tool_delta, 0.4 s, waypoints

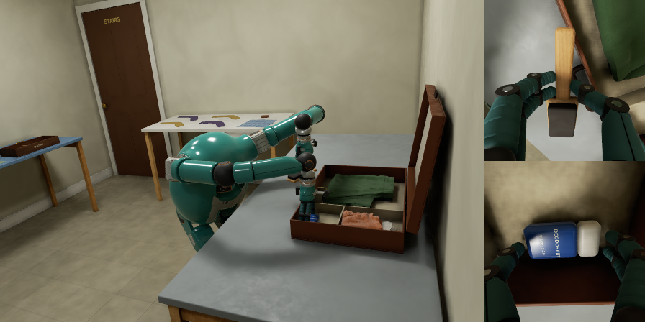R 192 672 1233, 0 100 0, -40 0 -92, 108, tips 0 -64 145, 12 62 147, -12 61 147. L 229 583 1512, 0 100 1, 60 1 -80, 17, tips 0 16 146, 12 -18 146, -12 -18 146. Base. Camera 1506, -3 31 95, 99 10 0

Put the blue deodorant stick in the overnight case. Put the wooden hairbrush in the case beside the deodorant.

R500500413500500500501t500500500i500500500m500501500 L500500500500500500485t500484494i500512495m500514495 B500500500
